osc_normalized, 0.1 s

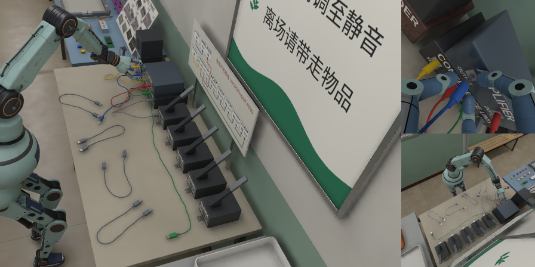R 604 323 113, 82 0 -58, 29 -87 40, 30, tips 0 -24 146, 18 11 146, -20 12 146. Base. Camera 128 -1348 1358, 34 64 -69, 93 -36 13

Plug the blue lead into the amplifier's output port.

[-0.022, -0.001, -0.022, -0.001, -0.059, 0.000, 0.57, 0.000, 0.000, 0.000, 0.000, 0.000, 0.000, 0.000, 0.000, 0.000, 0.000, 0.000, 0.000]
